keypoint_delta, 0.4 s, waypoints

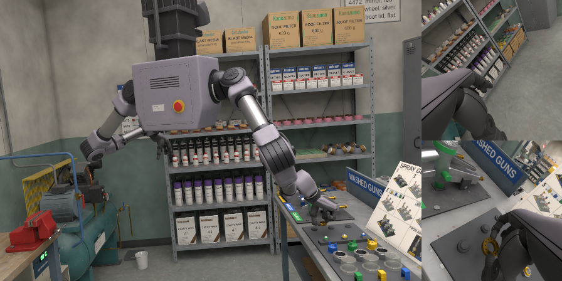R 406 543 1305, -3 100 0, 94 3 35, 15, tips 15 25 108, 23 68 110, 5 43 66, -12 41 59, -27 38 54. L -277 300 1836, 0 100 0, -43 0 -90, 96, tips 15 12 123, 26 -105 124, 5 -106 125, -16 -106 122, -40 -102 103. Base. Camera 583, -1 13 99, 100 8 0

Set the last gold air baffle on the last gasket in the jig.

R505441569514501505487500495t501508498i499492497m500501497r500502497l500502497 L500500500 B500500500
